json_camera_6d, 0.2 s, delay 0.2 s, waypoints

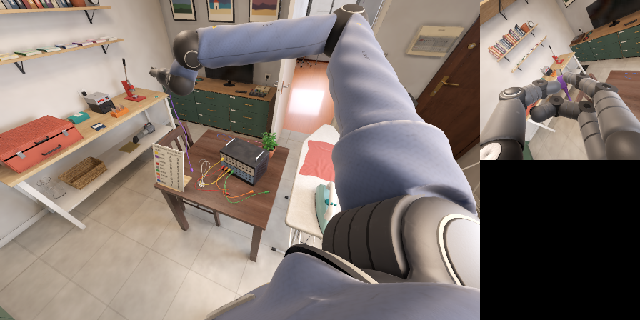R -309 -334 710, -50 -39 78, 73 30 62, 0, tips 0 -10 166, 15 14 176, -15 -25 119. Base. Camera 1732, 0 -72 -69
{"arm": {"position": [-0.309, -0.334, 0.710], "rotation": [0.467, -0.874, -0.134, 0.729, 0.295, 0.618], "gripper": 0.000, "thumb": [0.000, -0.010, 0.166], "index": [0.015, 0.014, 0.176], "middle": [-0.015, -0.025, 0.119]}, "base": [0.000, 0.000, 0.000]}

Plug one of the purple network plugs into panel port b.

{"arm": {"position": [-0.309, -0.334, 0.710], "rotation": [0.464, -0.877, -0.124, 0.727, 0.297, 0.619], "gripper": 0.000, "thumb": [0.000, 0.002, 0.159], "index": [0.015, -0.002, 0.169], "middle": [-0.015, -0.025, 0.119]}, "base": [0.000, 0.000, 0.000]}
